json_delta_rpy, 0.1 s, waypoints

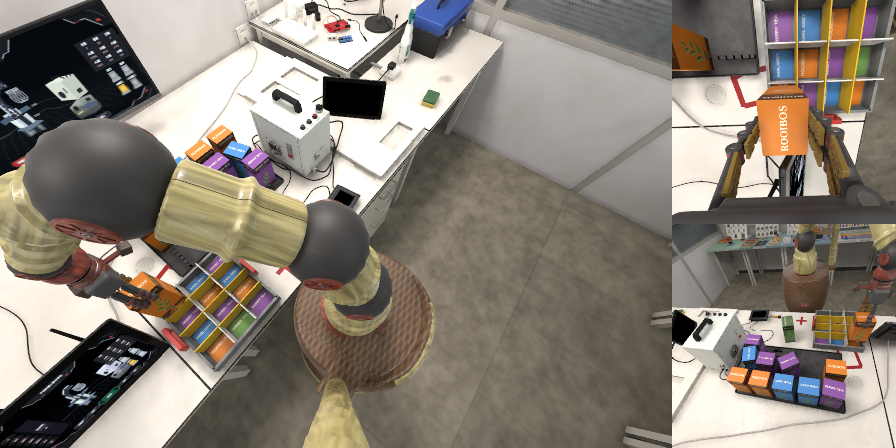R 548 281 216, 0 1 -100, -100 10 0, 64. Base. Camera 10 142 955, 23 -38 -89, -85 -53 1

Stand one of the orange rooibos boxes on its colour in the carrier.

{"arm": {"position": {"x": 1.9, "y": -0.3, "z": -10.7}, "rotation": {"roll": -0.4, "pitch": -0.3, "yaw": -0.1}, "grip": 0.46}, "base": {"forward": 0.5, "left": -0.9, "turn_left": 0.0}}
